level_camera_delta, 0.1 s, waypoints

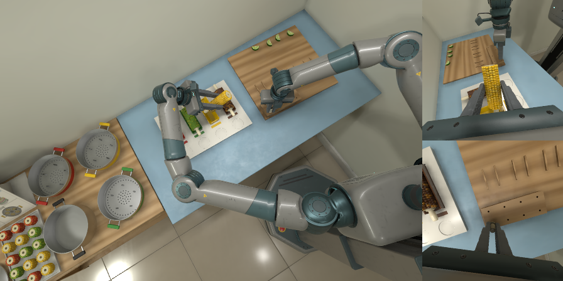R 212 1020 416, 1 100 0, 100 -1 3, 14. L -34 903 411, 68 71 19, 27 0 -96, 45. Base. Camera 1086, -7 96 26, 100 7 0

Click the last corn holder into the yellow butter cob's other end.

R499469500499500501486 L500500500499500499488 B500500500
